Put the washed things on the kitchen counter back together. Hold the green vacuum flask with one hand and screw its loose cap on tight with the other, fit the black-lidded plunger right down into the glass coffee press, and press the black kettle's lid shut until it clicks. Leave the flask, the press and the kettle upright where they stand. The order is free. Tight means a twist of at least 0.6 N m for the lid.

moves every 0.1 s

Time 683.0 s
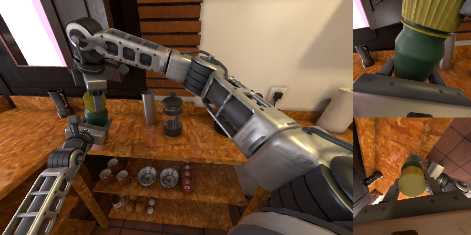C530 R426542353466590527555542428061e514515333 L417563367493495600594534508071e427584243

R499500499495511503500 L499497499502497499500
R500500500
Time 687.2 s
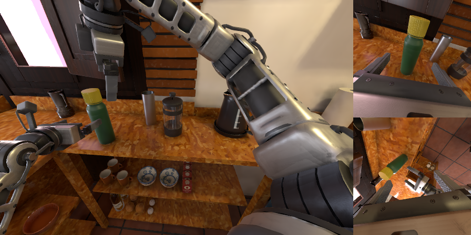C530 R451520333466590527545541420110e532504334 L413557347495524597600500505110e417585235

hold
hold
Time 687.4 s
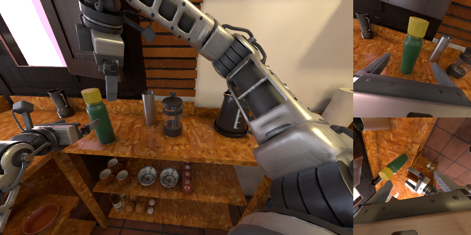C530 R451520333466590527545541420110e532504334 L413556347495524597600500505110e417585235

hold
hold
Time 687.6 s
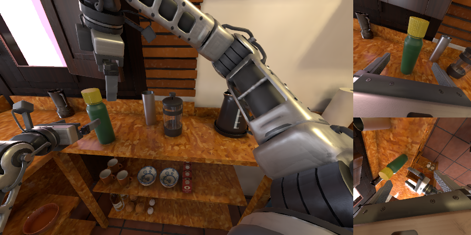C530 R451520333466590527545541420110e532504334 L412556347495524597600500505110e417585235

hold
hold
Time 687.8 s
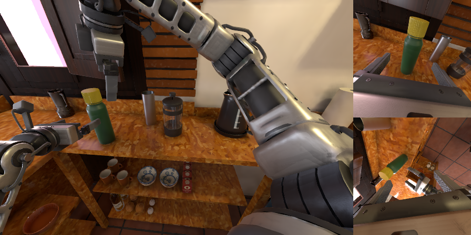C530 R451520333466590527545541420110e532504334 L412556347495524597600500505110e417585235

hold
hold
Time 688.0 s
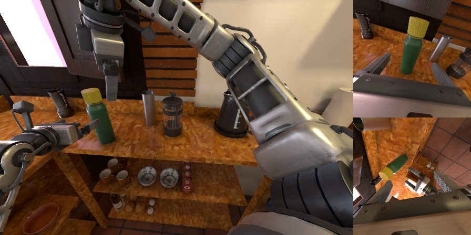C530 R451520333466590527545541420110e532504334 L412556347495524597600500505110e417585235

done
